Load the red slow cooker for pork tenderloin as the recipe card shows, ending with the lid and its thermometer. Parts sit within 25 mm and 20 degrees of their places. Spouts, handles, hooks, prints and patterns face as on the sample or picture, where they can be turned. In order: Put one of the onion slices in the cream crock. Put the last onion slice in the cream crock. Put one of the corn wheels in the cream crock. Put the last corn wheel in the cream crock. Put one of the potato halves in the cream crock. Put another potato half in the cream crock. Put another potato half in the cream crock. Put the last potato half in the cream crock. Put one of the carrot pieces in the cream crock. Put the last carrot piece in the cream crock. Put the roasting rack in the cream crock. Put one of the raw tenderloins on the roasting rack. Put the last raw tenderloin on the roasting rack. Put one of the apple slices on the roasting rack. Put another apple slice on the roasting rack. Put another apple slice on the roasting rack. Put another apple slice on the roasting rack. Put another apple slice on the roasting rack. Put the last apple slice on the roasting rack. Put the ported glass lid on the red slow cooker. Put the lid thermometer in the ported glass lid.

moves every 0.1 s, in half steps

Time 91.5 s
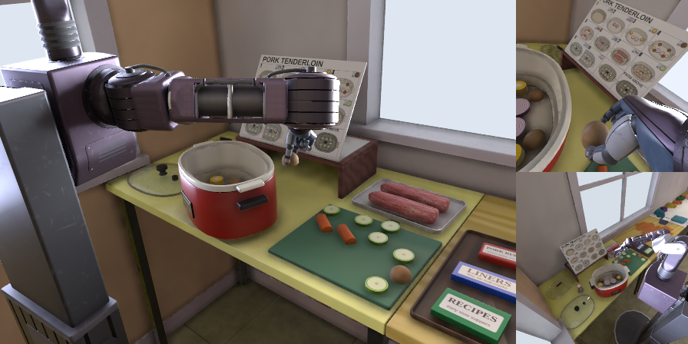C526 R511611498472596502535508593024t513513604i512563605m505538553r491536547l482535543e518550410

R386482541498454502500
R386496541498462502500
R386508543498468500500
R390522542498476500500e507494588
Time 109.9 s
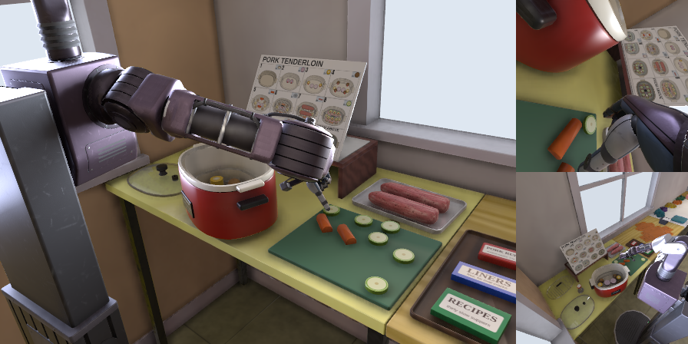C526 R533639484539592504489500599054t513494605i512585605m505537563r492533555l482533550e512567401

R506538497
R500520502
R498510502
hold
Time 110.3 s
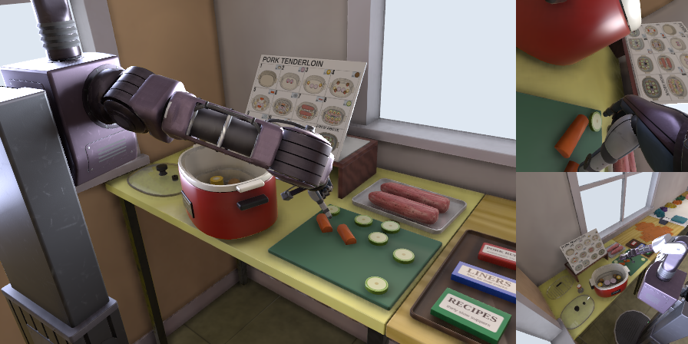C526 R533643484540592504489500599054t513494605i512585605m505537563r492533555l482533550e512570402

hold
hold
R496518499500500498500
R494536499
R494544499
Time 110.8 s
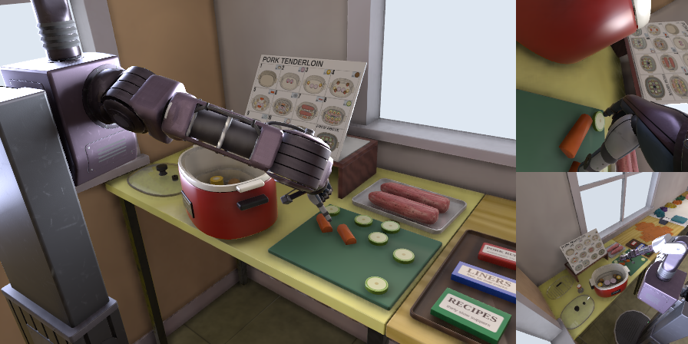C526 R533647484541591504489500599054t513494605i512585605m505537563r492533555l482533550e511573402

R496540500
R496538499
R498532500
R496520500
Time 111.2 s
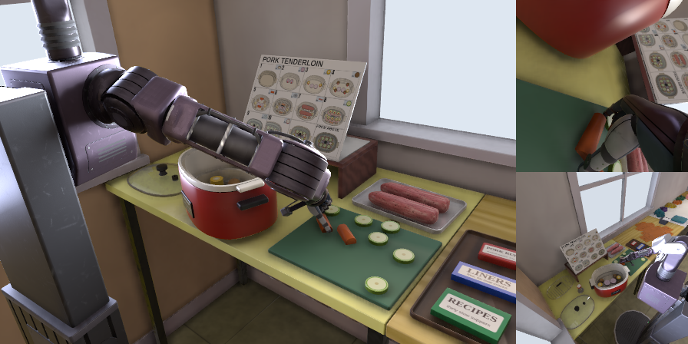C526 R532654484541591504489500599054t513494605i512585605m505537563r492533555l482533550e510577404

hold
R498500500
Rt500505500i500496500
hold
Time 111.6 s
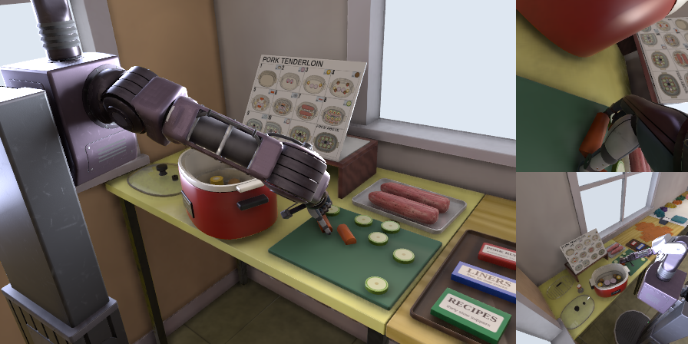C526 R533655484541591504489500599050t513497605i512582606m505537563r492533555l482533550e510578404

Ri500496500
Rt500503500i500496500
Rt500504500i500495500
Rt500504500
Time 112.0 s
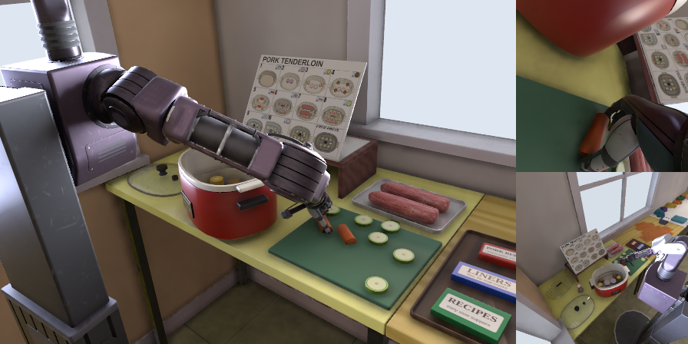C526 R533655484541591504489500599045t513500605i512578605m505537563r492533555l482533550e510578404

Rt500503500i500498500
Rt500507501i501493501m500500498r500501499l500500499
Rt500512501i501488501m500500497r500500497l500500498
Rl501500498
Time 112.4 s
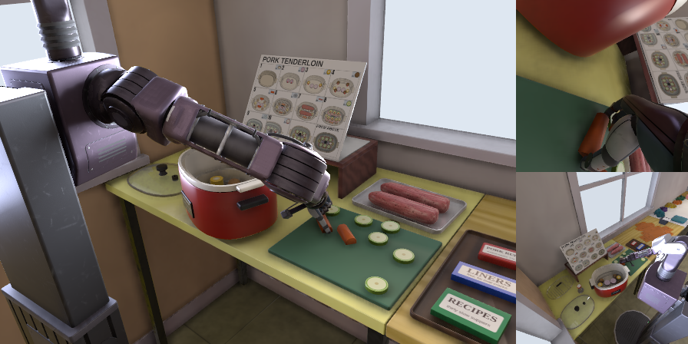C526 R533655484541591504489500599043t513501605i513577605m505537560r492534553l482533549e510578404

Rt500513500i500488500m500500497r500500498l501500498
Rr500500498l501500498
Rm500500497r500500498l500500498
Rr500500498l500500498
hold
Rm500500498r500500498l500500498
R496488502
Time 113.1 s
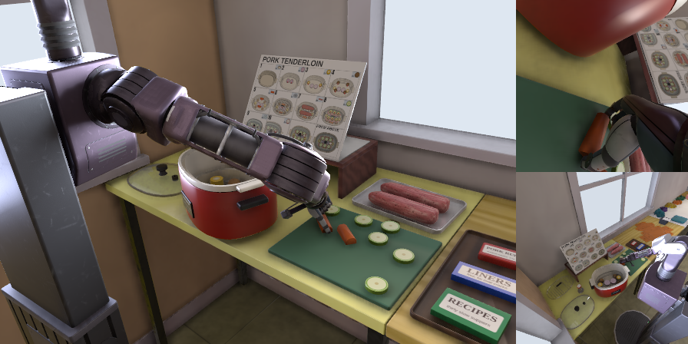C526 R533655484541591504489500599043t513502605i512577605m505537556r492534550l482533545e510578404

R493468505
R485440512500498500500m500500498r499501499l500501499
R474418521500496500500
R464406531500494500500
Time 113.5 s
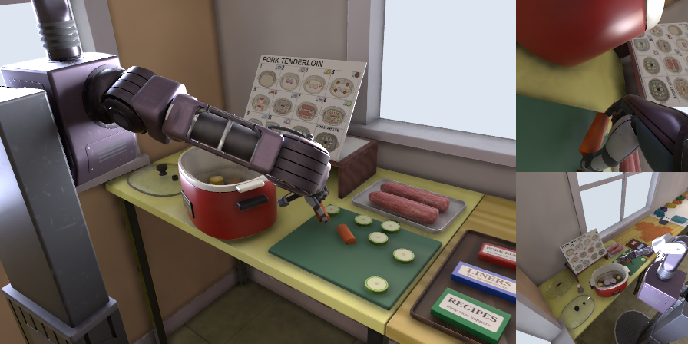C526 R530645486541591505488500599043t513502605i512577605m505537554r492534548l482534544e511573403

R456402538500492500500
R451402540500490500500i501487501m500501499r500501499l500501499
R449406543500490500500e512476517
R443408545500488500500
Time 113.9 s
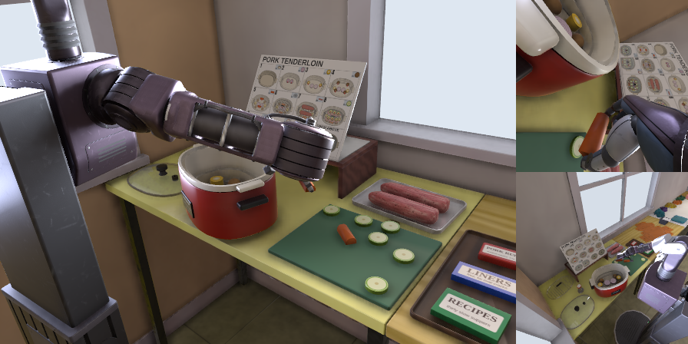C526 R521626493541591507482500598043t513502605i512577605m505538553r491535547l482535543e513568404

R438414548500488500500
R428424549500486500500
R420438552500486502500
R410458554500484502500
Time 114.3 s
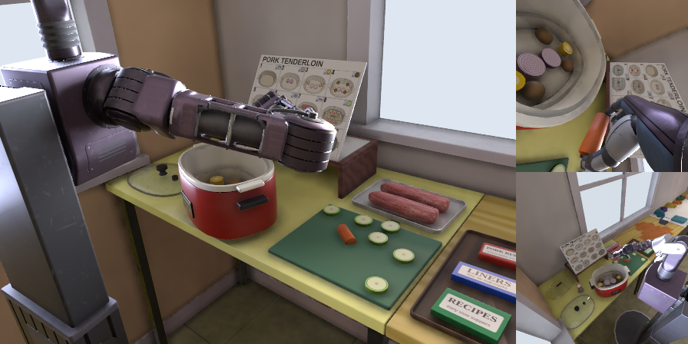C526 R508611503540591511474500596043t513502605i512577606m505538553r491535547l482535543e515568412

R404482552500482500500
R406508550500482500500
R413532549500482500500
R429558547500484500500
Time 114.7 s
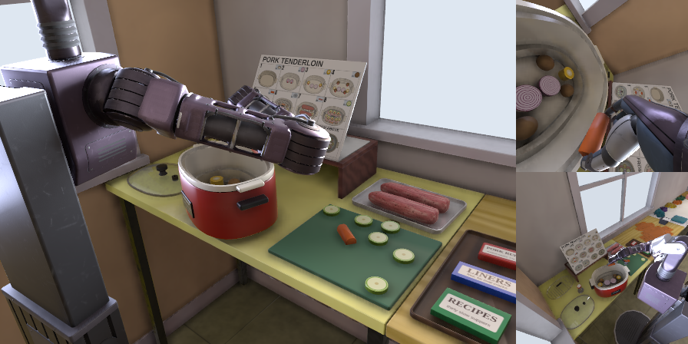C526 R490611513538591515462500593043t513502605i512577606m505538553r491535547l482535543e514577427

R447580543500486500500
R464594535500490500500
R479598525500494500500e476544515
R486586514500496500500
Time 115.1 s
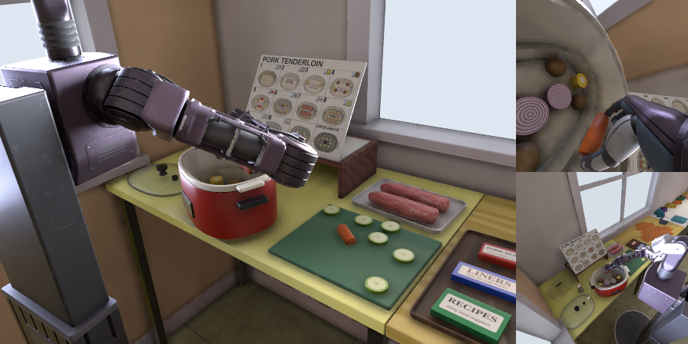C526 R483629520537591518456500590043t513502605i513577606m505538553r491535547l482535543e509587434

R493560505
R496534500
R498516500
R498508500
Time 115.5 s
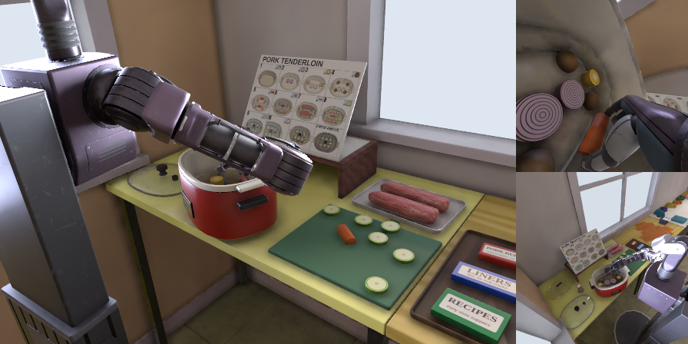C526 R482637521536591518455500589043t513502605i513577606m505538553r491535547l482535543e507591434

hold
hold
hold
R498514500
R498530498500502500500
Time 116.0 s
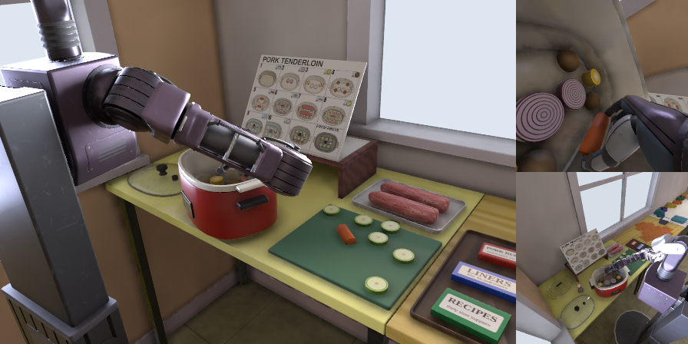C526 R482639521536591518455500589043t513502605i513577606m505538553r491535547l482535543e507591434

R498536498
R498530500
R496526500t501512500r500501500
R498524500t501509501i500491501
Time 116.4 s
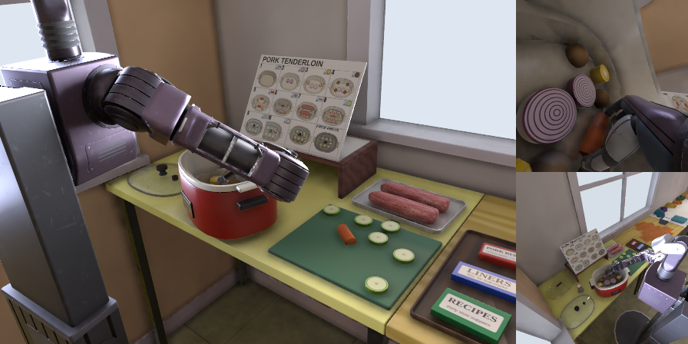C526 R482645521536591518456500590043t513502605i513577606m505538553r492535547l482535543e505594433

Rt500503500i500497500
R498506500t500499500i500501500r500499500
Rt499497500i500503500
Rt500495500i500505500
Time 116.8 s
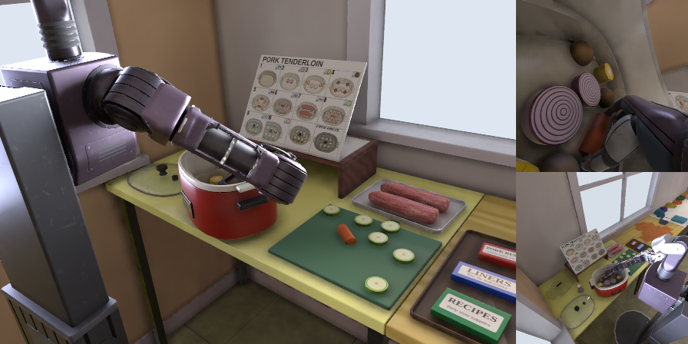C526 R482647521536591518456500590046t513499605i512579605m505538553r492535547l482535543e504595433

R498498500t500494500i500505500m500499504r500500503l500499503
Rt500496500m500498506r500499503
Rm500499507r500499506l501498505
Rm500500505l500500503
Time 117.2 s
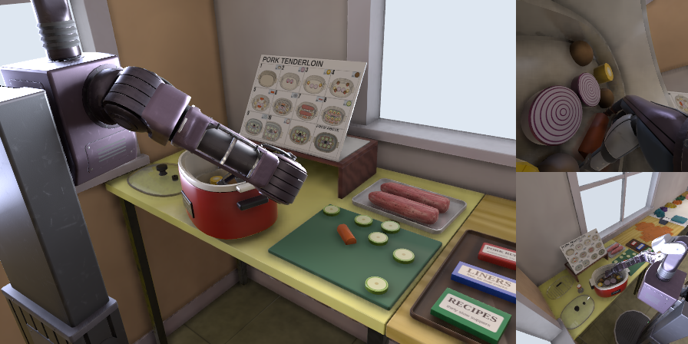C526 R482647521536591518456500590054t512494605i512585605m505536558r492534551l482534546e504595433

Rm500500504
Rr500500502l500500501
Rr500500502l500500501
hold
Rl500500501
R498488498l501499501
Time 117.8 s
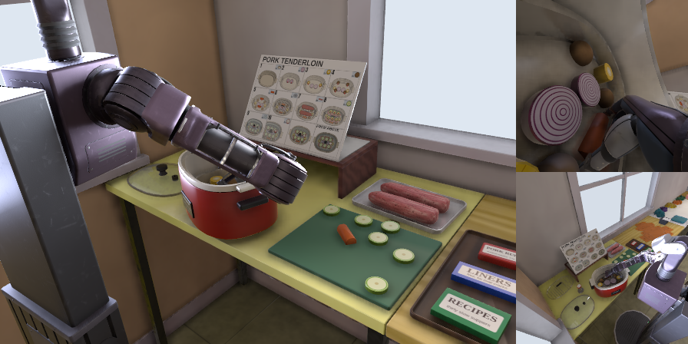C526 R482647521536591518456500590054t512494605i512584605m505536562r492534555l482534549e504595433

R498468496
R499442492498502502500
R500420484499502504500
R503404473497504508500
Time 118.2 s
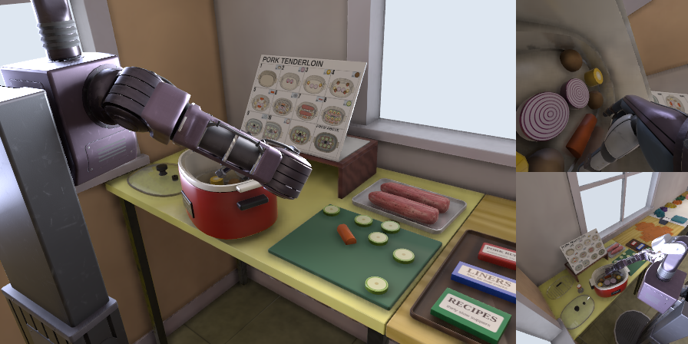C526 R482637519535592517456500590054t512494605i512584605m505536562r492534555l482533550e507591432

R503398463495506511500
R515398456492508515500
R528404450489510522500
R549418443484514532500
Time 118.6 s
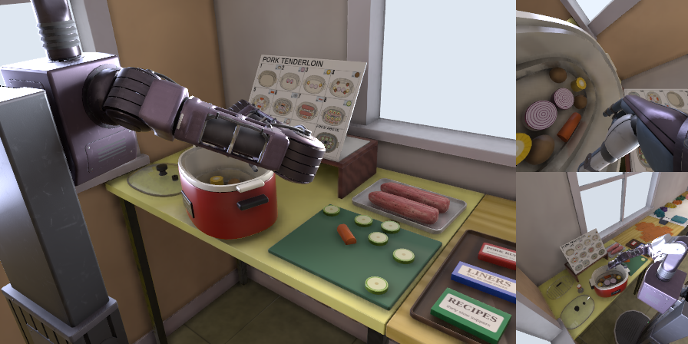C526 R485618511527596511461500592054t512494605i512584605m505536562r492534555l482533550e513579426

R571438441483518540500
R589460438483522544500
R597482439485520542500
R599502441489518538500
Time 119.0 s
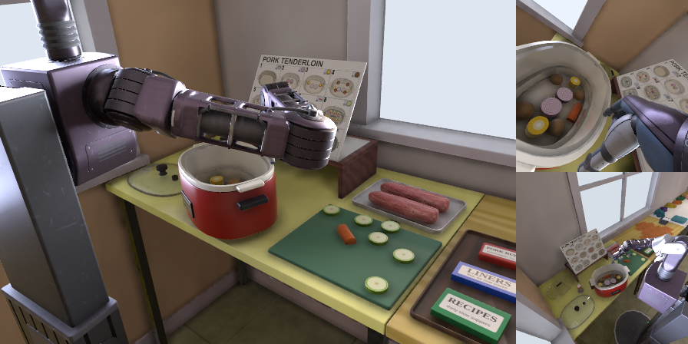C526 R500610498500600499473501596054t512494605i512584605m505536562r492534555l482533550e516566412

R595522442492514531500
R591536442493510523500
R590546444494508517500
R586552447498506512500
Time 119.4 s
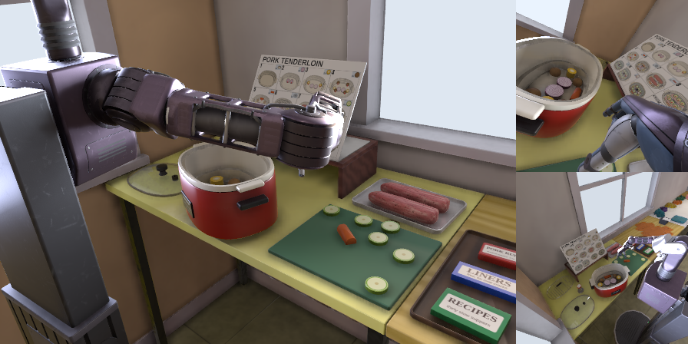C526 R519616487482598494480502598054t512494605i512584605m505536562r492534555l482533550e514564404

R582558447497504510500
R580562448499502506500
R576566450499502504500e500522518
R575570452499504504500
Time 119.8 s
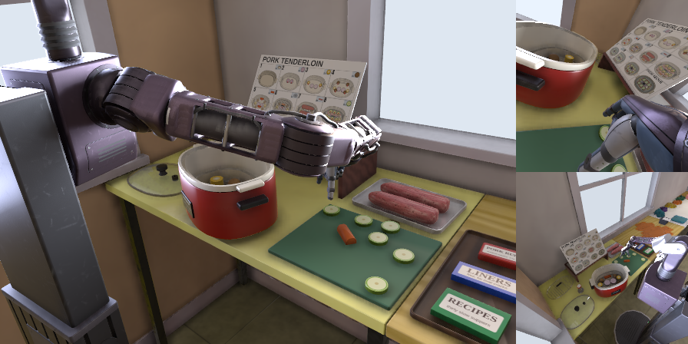C526 R535628476476597494483502598054t512494605i512584605m505536562r492534555l482533550e514567406

R567572457499502504500
R550566467498502502500
R530552480
R511534493498500500500
